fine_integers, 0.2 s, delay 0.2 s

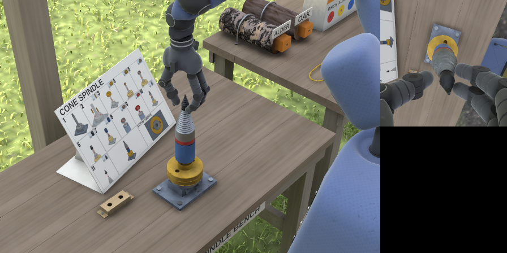R 659 -94 333, -4 0 -100, -97 -23 4, 28, tips 0 -26 176, 15 25 178, -15 25 178. Base. Camera -255 856 1297, 53 -57 -62, -73 -69 1
65894,-9354,33274,24395,-19371,-399,2835,0,-2593,17607,1517,2513,17765,-1517,2471,17841,0,0,0

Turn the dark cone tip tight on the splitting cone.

65770,-9024,33358,29784,-9163,-214,2820,0,-2605,17605,1517,2561,17761,-1517,2457,17846,0,2,-1
